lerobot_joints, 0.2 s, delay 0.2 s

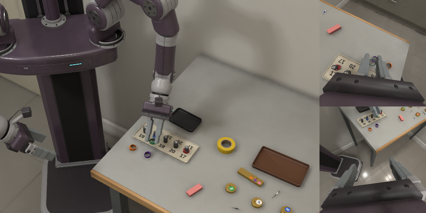R joints 0 48 7 106 63 49 10, 426 -37 145, -11 67 -73, 92 35 18, 94. L joints 45 26 58 100 115 44 -5, 377 305 71, 62 -27 -74, -40 -92 0, 22. Torso joints 811. Camera 1432 192 1283, -70 9 -71, 13 99 0
{"right_j1.pos": -0.2, "right_j2.pos": 48.1, "right_j3.pos": 6.6, "right_j4.pos": 106.3, "right_j5.pos": 63.0, "right_j6.pos": 49.1, "right_j7.pos": 9.8, "right_grip.pos": 100, "left_j1.pos": 44.6, "left_j2.pos": 25.6, "left_j3.pos": 58.1, "left_j4.pos": 99.6, "left_j5.pos": 115.4, "left_j6.pos": 43.6, "left_j7.pos": -4.7, "left_grip.pos": 24, "t1.pos": 810.8}

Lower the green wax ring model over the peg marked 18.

{"right_j1.pos": -0.2, "right_j2.pos": 48.2, "right_j3.pos": 6.5, "right_j4.pos": 106.2, "right_j5.pos": 63.0, "right_j6.pos": 49.0, "right_j7.pos": 9.9, "right_grip.pos": 100, "left_j1.pos": 56.9, "left_j2.pos": 28.8, "left_j3.pos": 55.6, "left_j4.pos": 98.3, "left_j5.pos": 105.4, "left_j6.pos": 42.2, "left_j7.pos": -4.0, "left_grip.pos": 21, "t1.pos": 810.8}
